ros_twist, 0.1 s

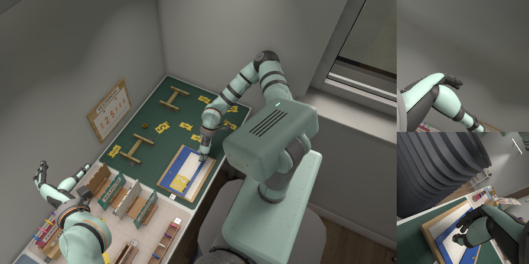R 313 -232 62, 13 4 -99, -23 97 1, 12, tips 12 27 105, 20 52 106, 5 51 105. L 451 201 587, 44 -85 -28, -89 -45 -1, 81, tips 13 10 103, 18 -89 104, 3 -89 105. Base. Camera 38 335 1196, 26 -49 -83, -88 -47 0

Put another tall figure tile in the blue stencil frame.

right_twist: {linear: {x: -0.006, y: -0.106, z: 0.007}, angular: {x: -0.41, y: 0.02, z: 1.36}}
right_gripper: {position: 0.012}
right_thumb: {thumb_x: 0.000, thumb_y: 0.000, thumb_z: 0.000}
right_index: {index_x: 0.000, index_y: 0.000, index_z: 0.000}
right_middle: {middle_x: 0.000, middle_y: 0.000, middle_z: 0.000}
left_twist: {linear: {x: 0.004, y: 0.002, z: -0.002}, angular: {x: 0.00, y: 0.00, z: 0.00}}
left_gripper: {position: 0.081}
left_thumb: {thumb_x: 0.000, thumb_y: 0.000, thumb_z: 0.000}
left_index: {index_x: 0.000, index_y: 0.000, index_z: 0.000}
left_middle: {middle_x: 0.000, middle_y: 0.000, middle_z: 0.000}
cmd_vel: {linear: {x: 0.000, y: 0.000}, angular: {z: 0.00}}
